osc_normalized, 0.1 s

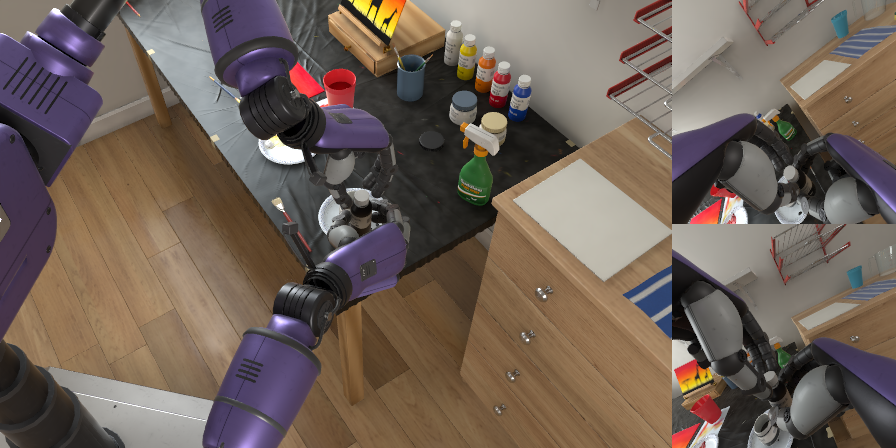R 674 461 198, -33 82 -48, 93 37 1, 38, tips 26 49 217, 41 113 219, 11 114 219, -17 75 98, -39 73 89. L 669 467 270, 1 0 -100, -68 -73 0, 40, tips 26 -49 218, 42 -115 220, 11 -115 219, -17 -71 106, -38 -70 96. Camera 865 -407 1339, -17 58 -80, 97 22 -5

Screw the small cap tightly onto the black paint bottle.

[0.000, 0.000, 0.000, 0.000, 0.000, 0.000, 0.72, 0.000, 0.000, 0.000, 0.000, 0.000, 0.000, 0.000, 0.000, 0.000, 0.000, 0.000, 0.000, 0.000, 0.000, 0.000, 0.000, 0.000, 0.000, 0.000, 0.000, 0.000, 0.52, 0.000, 0.000, 0.000, 0.000, 0.000, 0.000, 0.000, 0.000, 0.000, 0.006, 0.000, 0.003, 0.000, 0.000, 0.000]
